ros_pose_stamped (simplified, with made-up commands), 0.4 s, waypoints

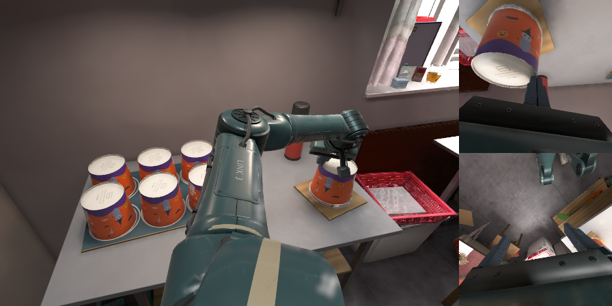R 317 -269 1005, 0 0 -100, 0 100 0, 110. L 669 111 807, 51 12 -85, -8 99 9, 0. Base. Camera 7 215 1259, 79 23 -57, 28 -96 0
right_pose: {position: {x: 0.3170, y: -0.2693, z: 1.0055}, orientation: {x: 0.000, y: 1.000, z: 0.001, w: 0.000}}
right_gripper: {position: 0.1100}
left_pose: {position: {x: 0.6685, y: 0.1113, z: 0.8075}, orientation: {x: -0.027, y: 0.961, z: 0.056, w: 0.269}}
left_gripper: {position: 0.0002}
base: {forward: 0.0000, left: 0.0000, turn_left: 0.000}

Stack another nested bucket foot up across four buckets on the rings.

right_pose: {position: {x: 0.3173, y: -0.2692, z: 1.0055}, orientation: {x: 0.000, y: 1.000, z: 0.000, w: 0.000}}
left_pose: {position: {x: 0.6694, y: 0.1118, z: 0.8536}, orientation: {x: -0.028, y: 0.961, z: 0.055, w: 0.268}}
left_gripper: {position: 0.0031}
base: {forward: -0.0001, left: 0.0000, turn_left: 0.000}
